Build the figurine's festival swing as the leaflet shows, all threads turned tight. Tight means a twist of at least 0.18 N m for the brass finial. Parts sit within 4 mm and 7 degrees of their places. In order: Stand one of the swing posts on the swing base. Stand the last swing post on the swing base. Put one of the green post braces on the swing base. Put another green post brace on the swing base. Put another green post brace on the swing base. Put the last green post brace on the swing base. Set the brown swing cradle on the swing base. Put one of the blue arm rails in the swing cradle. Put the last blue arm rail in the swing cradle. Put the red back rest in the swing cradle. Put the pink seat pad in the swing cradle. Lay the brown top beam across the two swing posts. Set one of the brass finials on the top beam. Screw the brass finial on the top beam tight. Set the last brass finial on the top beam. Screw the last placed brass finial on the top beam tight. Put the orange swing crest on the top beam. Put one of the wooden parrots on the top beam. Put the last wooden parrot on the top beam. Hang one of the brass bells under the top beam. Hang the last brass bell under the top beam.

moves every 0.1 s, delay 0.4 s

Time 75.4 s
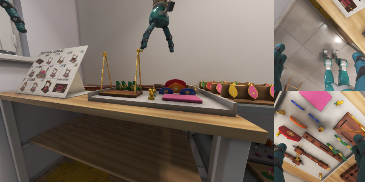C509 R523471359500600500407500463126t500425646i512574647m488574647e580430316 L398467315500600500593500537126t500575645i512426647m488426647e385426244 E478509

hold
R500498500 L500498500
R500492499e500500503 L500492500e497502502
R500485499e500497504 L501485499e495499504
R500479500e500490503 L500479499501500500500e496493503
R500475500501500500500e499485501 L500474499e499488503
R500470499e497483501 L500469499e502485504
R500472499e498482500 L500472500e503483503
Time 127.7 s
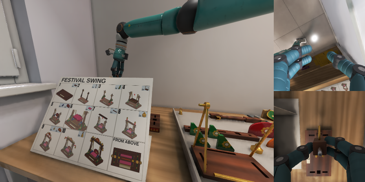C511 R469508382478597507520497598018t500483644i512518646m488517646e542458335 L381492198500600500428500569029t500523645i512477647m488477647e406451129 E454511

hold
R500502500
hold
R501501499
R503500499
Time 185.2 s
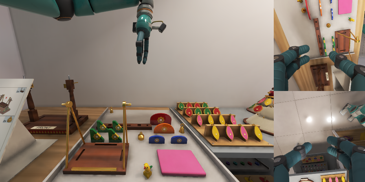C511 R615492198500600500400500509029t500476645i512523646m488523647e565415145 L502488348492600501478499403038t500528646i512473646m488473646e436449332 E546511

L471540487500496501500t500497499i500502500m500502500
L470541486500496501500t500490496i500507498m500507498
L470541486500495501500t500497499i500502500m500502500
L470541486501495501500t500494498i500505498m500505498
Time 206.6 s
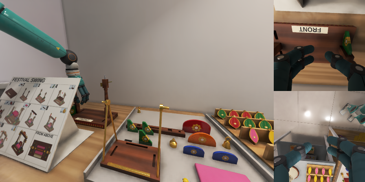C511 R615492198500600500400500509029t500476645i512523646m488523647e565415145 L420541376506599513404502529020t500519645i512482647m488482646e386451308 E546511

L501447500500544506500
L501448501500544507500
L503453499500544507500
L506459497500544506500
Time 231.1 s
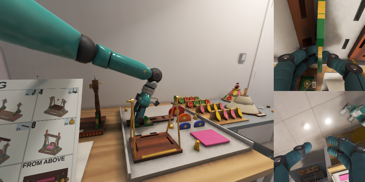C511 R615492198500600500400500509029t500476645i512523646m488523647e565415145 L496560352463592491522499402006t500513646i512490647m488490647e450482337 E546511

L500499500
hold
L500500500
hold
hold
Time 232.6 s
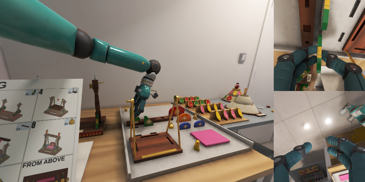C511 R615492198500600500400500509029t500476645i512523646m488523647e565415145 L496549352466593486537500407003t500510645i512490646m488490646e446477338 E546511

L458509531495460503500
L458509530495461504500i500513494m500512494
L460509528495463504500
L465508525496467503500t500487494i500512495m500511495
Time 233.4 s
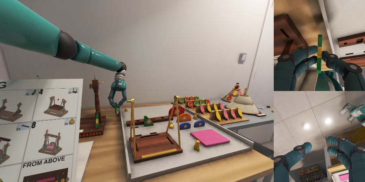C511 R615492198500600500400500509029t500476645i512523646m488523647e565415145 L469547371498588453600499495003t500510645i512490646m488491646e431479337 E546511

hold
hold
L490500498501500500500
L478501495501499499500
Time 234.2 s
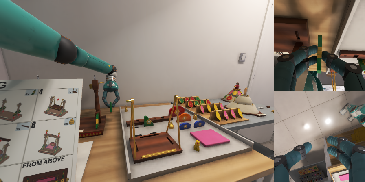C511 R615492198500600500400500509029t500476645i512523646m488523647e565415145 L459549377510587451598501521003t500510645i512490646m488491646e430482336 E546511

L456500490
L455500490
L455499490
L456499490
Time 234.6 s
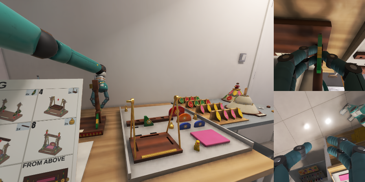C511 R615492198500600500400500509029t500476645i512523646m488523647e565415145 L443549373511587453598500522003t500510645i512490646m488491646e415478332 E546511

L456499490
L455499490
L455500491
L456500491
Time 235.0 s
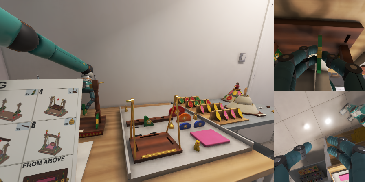C511 R615492198500600500400500509029t500476645i512523646m488523647e565415145 L424549369511587452598500522003t500510645i512490646m488491646e404473327 E546511

L461500491
L467501491
L481506491
L493509492
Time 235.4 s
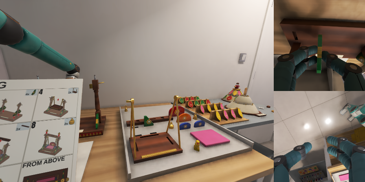C511 R615492198500600500400500509029t500476645i512523646m488523647e565415145 L405549365511587452598499522003t500510645i512490646m488491646e397470323 E546511

L499507495
hold
hold
hold
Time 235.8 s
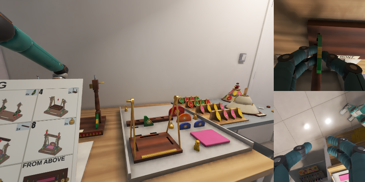C511 R615492198500600500400500509029t500476645i512523646m488523647e565415145 L391550361511587452598500522003t500510645i512490646m488491646e394469321 E546511

L501502498500500499500
L501504497
L501505496500499498500
L501505496
L500505497
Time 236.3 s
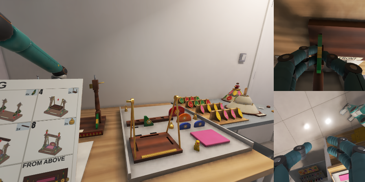C511 R615492198500600500400500509029t500476645i512523646m488523647e565415145 L391552360511587452598500522003t500510645i512490646m488491646e394468321 E546511

L500504499
L500504500
L501503501
hold
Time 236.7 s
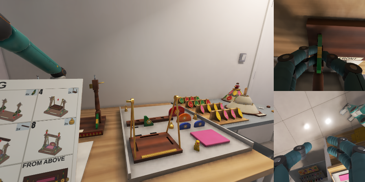C511 R615492198500600500400500509029t500476645i512523646m488523647e565415145 L391554358513587452597497523003t500510645i512490646m488491646e393468320 E546511

L500501500
hold
L500501500
hold
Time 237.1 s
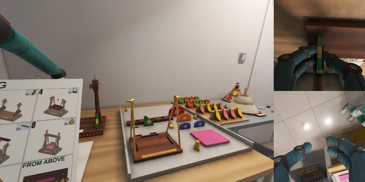C511 R615492198500600500400500509029t500476645i512523646m488523647e565415145 L391555358513587452597498523003t500510645i512490646m488491646e393469320 E546511

hold
hold
L500500502i500513494
L500501503501500500500
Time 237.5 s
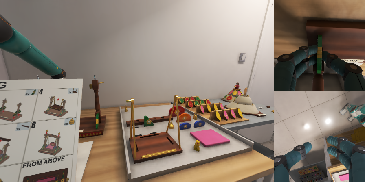C511 R615492198500600500400500509029t500476645i512523646m488523647e565415145 L391556358513587452597498523003t500510645i512490646m488491646e393469320 E546511

L500502502504500500500
L500502499506500501500
L500501497507500502500
L501502496507500502500t500485493i500514493m500512495
L501503497506500501500t500486494i500513494m500511496
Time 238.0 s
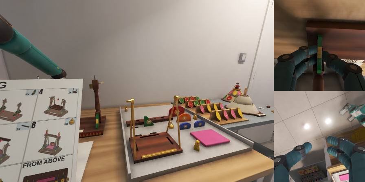C511 R615492198500600500400500509029t500476645i512523646m488523647e565415145 L391556359513587453597497523003t500510645i512490646m488491646e394470321 E546511

L501504498t500487494
L500504499
L500505499501500500500m500510495
hold
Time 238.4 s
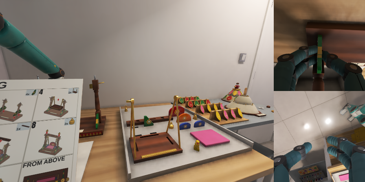C511 R615492198500600500400500509029t500476645i512523646m488523647e565415145 L391557358511591461597497522003t500510645i512490646m488491646e391463318 E546511

hold
Lt500489496i500510496m500509497
Lt500496499i500504499m500503499
Lt500501500i500499500m500499500
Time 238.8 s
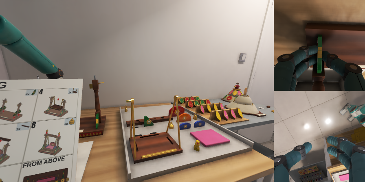C511 R615492198500600500400500509029t500476645i512523646m488523647e565415145 L391558357511593464597497522003t500510645i512491646m488491646e391461317 E546511

Lt500502500i500498500m500498500
Lt500503500i500497500m500497500
Lt500504500i500496500m500496500
Lt500506500i500494500m500494500
hold
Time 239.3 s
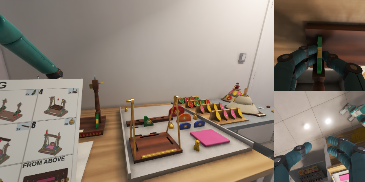C511 R615492198500600500400500509029t500476645i512523646m488523647e565415145 L391558357511593465597497522006t500512646i512489646m488489646e391461317 E546511

hold
hold
hold
hold
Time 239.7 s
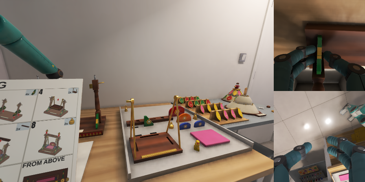C511 R615492198500600500400500509029t500476645i512523646m488523647e565415145 L392559357511593464597497522016t500517646i512484646m488485646e391461317 E546511

L500498500
L500490502
L499481504
L498473506
L499469507
L506471511500501500500
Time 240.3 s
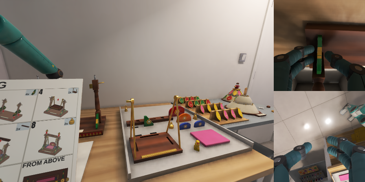C511 R615492198500600500400500509029t500476645i512523646m488523647e565415145 L391558357511593464597497522020t500519646i512482646m488482646e391461317 E546511

L515477513500504500500
L533487514501511500500
L549496514502517500500
L556500513503520500500
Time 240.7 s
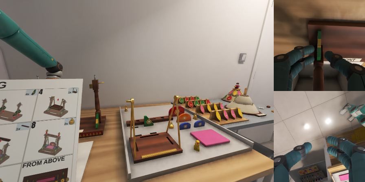C511 R615492198500600500400500509029t500476645i512523646m488523647e565415145 L391548359511593465597497522020t500519646i512482646m488482646e391457315 E546511

L557501512503520500500
L556500512503520500500e517516518
L556500513503520500500e522516518
L557500513503520499500e526518520
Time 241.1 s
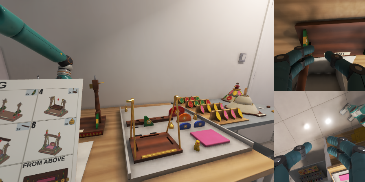C511 R615492198500600500400500509029t500476645i512523646m488523647e565415145 L404541365506593465600497508020t500519646i512482646m488482646e392458317 E546511

L557502511502520500500e530520520
L557500509502520500500
L556502504501520500500
L556501498501521501500
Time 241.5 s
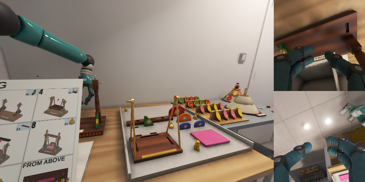C511 R615492198500600500400500508029t500476645i512523646m488523647e565415145 L428541371495595469597498478020t500519646i512482646m488482646e399465324 E546511

L557503492500521502500
L556503487499520502500
L555504483499520502500
L554504482498520502500
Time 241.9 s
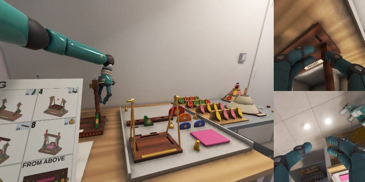C511 R615492198500600500400500509029t500476645i512523646m488523647e565415145 L452541374487596474586498450020t500519646i512482646m488482646e413472332 E546511

L554504481498520502500
L554503481498520502500
L554503481498520503500
L552504482499519503500
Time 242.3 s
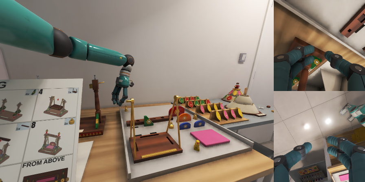C511 R615492198500600500400500509029t500476645i512523646m488523647e565415145 L476543369477595479567500426020t500519646i512482646m488482646e430478336 E546511

L547504484499517502500e547499492
L535502488499513501500e537493492
L523501492499509501500e525495493
L511501496
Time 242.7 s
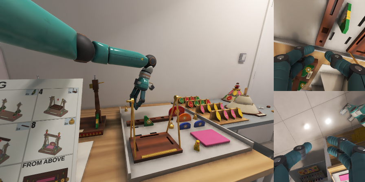C511 R615492198500600500400500509029t500476645i512523646m488523647e565415145 L499544361468593485542500409020t500519646i512482646m488482646e451482337 E546511

hold
hold
hold
L500500500
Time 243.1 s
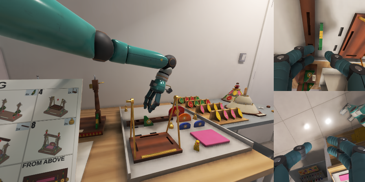C511 R615492198500600500400500509029t500476645i512523646m488523647e565415145 L514545356463592491523500403020t500519646i512482646m488482646e467481334 E546511

Le501492500
Le502485500
Le503482499
Le504482498
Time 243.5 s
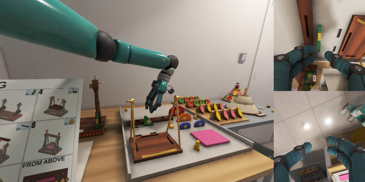C511 R615492198500600500400500509029t500476645i512523646m488523647e565415145 L515545356462592491522499403020t500519646i512482646m488482646e468481333 E546511

Le505482498
L500500500e506483497
Le506483496
Le507483495
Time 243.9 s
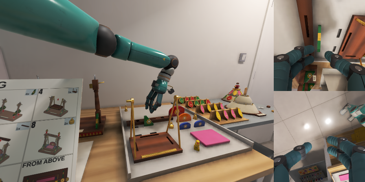C511 R615492198500600500400500509029t500476645i512523646m488523647e565415145 L515545356462592491522499403020t500519646i512482646m488482646e469476333 E546511

Le508484495
Le508485494
Le509486494
hold
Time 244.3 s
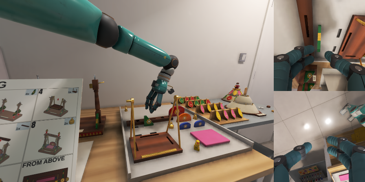C511 R615491198500600500400500509029t500476645i512523646m488523647e565415145 L515545356463592491522499403020t500519646i512482646m488482646e472469332 E546511

hold
hold
L499507500500501499500e501500499
L497516500
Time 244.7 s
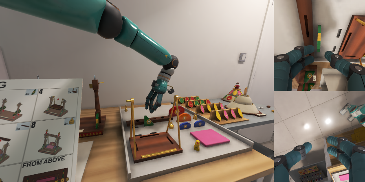C511 R615491198500600500400500509029t500476645i512523646m488523647e565415145 L515545356462592491522499403020t500519646i512482646m488482646e475462330 E546511

L496522499
L496524499
L498520500
L498516500
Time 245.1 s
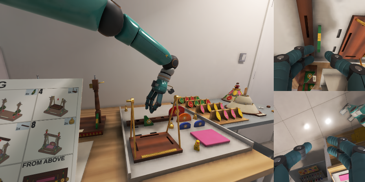C511 R615492198500600500400500509029t500476645i512523646m488523647e565415145 L515546356463592491522499402020t500519646i512482646m488482646e476462329 E546511

L499512499
L499510499
hold
hold
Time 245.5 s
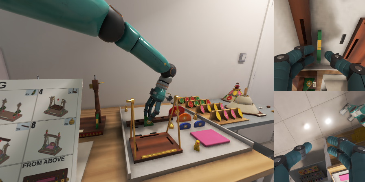C511 R615492198500600500400500509029t500476645i512523646m488523647e565415145 L514555356463592491522499402020t500519646i512482646m488482646e476467330 E546511

L500500500t500495499i500504500m500504500
Lt500494499
Lt500495500i500504500m500504500
Lt500496500i500504500m500504500
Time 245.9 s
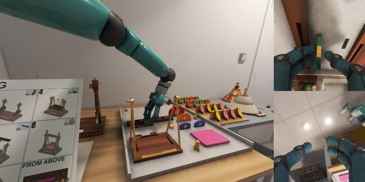C511 R615492198500600500400500509029t500476645i512523646m488523647e565415145 L513560355463592491522499402020t500519646i512482646m488482646e477469330 E546511

Lt500496500i500504500m500504500
Lt500495500i500504500m500504500
Lt500498500i500505500m500505500
Lt500497499i500503499m500503499
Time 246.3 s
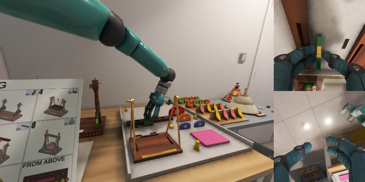C511 R615492198500600500400500509029t500476645i512523646m488523647e565415145 L513560355463593491522499402011t500514645i512486646m488486646e477469330 E546511

Lt500489494i500508496m500508496
L500500500t500481489i500514493m500513493
Lt500480489i500515493m500515493
Li500515493
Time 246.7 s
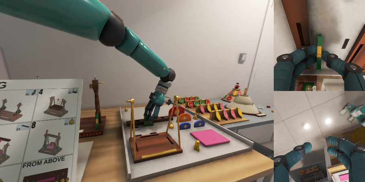C511 R615492198500600500400500509029t500476645i512523646m488523647e565415145 L513560355463593491522499402005t500511646i512489647m488489647e477469330 E546511

hold
hold
hold
L500500500
